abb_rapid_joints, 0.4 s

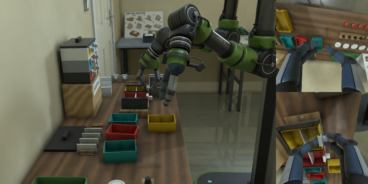R joints -32 -2 104 -26 -68 -143, 476 -29 91, 5 -1 -100, -100 5 -5, 14, tips 0 -15 144, 12 21 147, -12 11 145. L joints 26 -6 130 -30 -93 -120, 410 425 216, 25 0 -97, -2 100 -1, 21, tips 0 19 145, 12 -19 147, -12 -19 147. Torso joints 667. Base. Camera 438 1246 542, 6 -93 -35, -100 -6 -3
T_ROB_R: MoveAbsJ [-32.3,-1.5,104.2,-25.5,-67.8,-142.6], vmax, fine, tool0;
T_ROB_R: g_MoveTo 14.0;
T_ROB_R: Set_thumb [0.0,-15.4,144.1];
T_ROB_R: Set_index [11.5,20.7,146.8];
T_ROB_R: Set_middle [-11.5,10.6,145.3];
T_ROB_L: MoveAbsJ [25.8,-5.5,129.8,-30.2,-93.3,-119.7], vmax, fine, tool0;
T_ROB_L: g_MoveTo 21.2;
T_ROB_L: Set_thumb [0.0,19.4,145.0];
T_ROB_L: Set_index [11.5,-18.9,146.8];
T_ROB_L: Set_middle [-11.5,-19.0,146.8];
Set_torso [666.8];
Set_base [0.0,0.0,0.0];

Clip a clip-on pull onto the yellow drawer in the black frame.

T_ROB_R: MoveAbsJ [-32.2,-1.7,102.7,-25.8,-66.2,-141.9], vmax, fine, tool0;
T_ROB_R: g_MoveTo 0.0;
T_ROB_R: Set_thumb [0.0,-7.2,140.8];
T_ROB_R: Set_index [11.5,3.6,140.8];
T_ROB_R: Set_middle [-11.5,13.5,146.7];
T_ROB_L: Set_thumb [0.0,19.0,145.0];
T_ROB_L: Set_middle [-11.5,-19.1,146.9];
Set_base [0.0,-0.1,0.0];
